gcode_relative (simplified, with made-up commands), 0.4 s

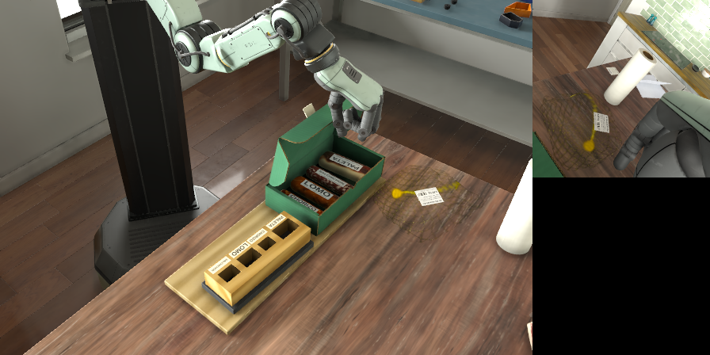R 679 399 216, -1 0 -100, 59 81 0, 9, tips 20 36 149, 21 76 150, 8 53 90, -14 48 79. Base. Camera 1450 14 843, -72 19 -67, 26 97 0

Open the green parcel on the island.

G91 G1 X-60.9 Y-42.1 Z8.2 A0.0 B0.0 C0.0 S8.9
